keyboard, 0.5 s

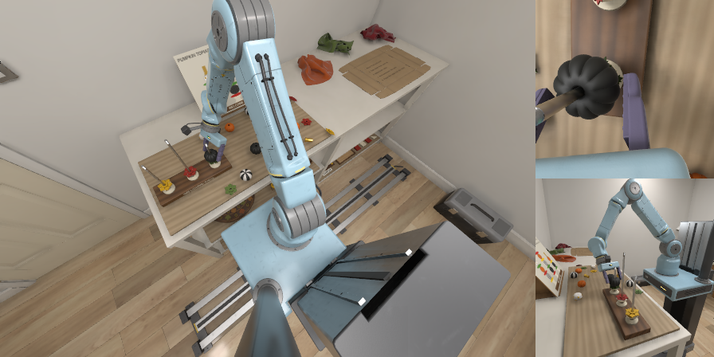R -253 596 447, -34 84 -43, -78 0 63, 69. Camera 702, 0 89 46, 100 0 0

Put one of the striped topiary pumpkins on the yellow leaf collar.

> d77 r27 s22 q12
